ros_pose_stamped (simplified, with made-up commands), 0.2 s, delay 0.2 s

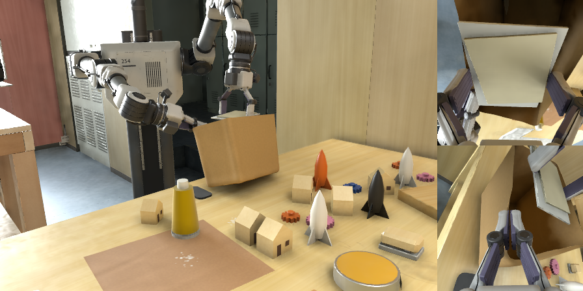R 652 191 965, -27 88 -39, 53 47 70, 1. L 648 295 996, 10 -12 -99, 75 66 0, 92. Camera 1789 81 1225, -95 13 -27, 15 99 -3
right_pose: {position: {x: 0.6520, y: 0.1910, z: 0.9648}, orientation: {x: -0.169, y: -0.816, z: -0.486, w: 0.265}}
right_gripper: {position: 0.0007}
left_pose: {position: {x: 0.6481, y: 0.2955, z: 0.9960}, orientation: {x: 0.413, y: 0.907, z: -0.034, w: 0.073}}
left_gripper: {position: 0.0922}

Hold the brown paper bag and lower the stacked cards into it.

right_pose: {position: {x: 0.6520, y: 0.1911, z: 0.9648}, orientation: {x: -0.168, y: -0.816, z: -0.486, w: 0.265}}
right_gripper: {position: 0.0000}
left_pose: {position: {x: 0.6494, y: 0.2964, z: 0.9948}, orientation: {x: 0.413, y: 0.907, z: -0.034, w: 0.073}}
left_gripper: {position: 0.0910}
